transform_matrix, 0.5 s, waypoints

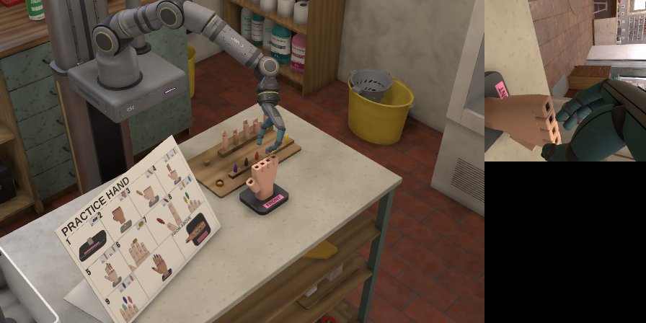R 633 108 169, -1 -60 -80, 100 0 -1, 27, tips 12 19 104, 18 59 105, 4 59 105. Base. Camera 1618 -879 1251, -57 52 -63, 67 74 0
matrix: -0.004 1.000 -0.007 0.633 0.799 -0.001 -0.601 0.108 -0.601 -0.008 -0.799 0.169; gripper: 0.027; thumb: 0.012 0.019 0.104; index: 0.018 0.059 0.105; middle: 0.004 0.059 0.105
base: 0.000 0.000 0.000

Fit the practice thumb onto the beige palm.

matrix: 0.001 1.000 -0.005 0.476 0.911 -0.003 -0.411 0.234 -0.411 -0.004 -0.911 0.148; gripper: 0.028; thumb: 0.013 0.019 0.104; middle: 0.004 0.060 0.105
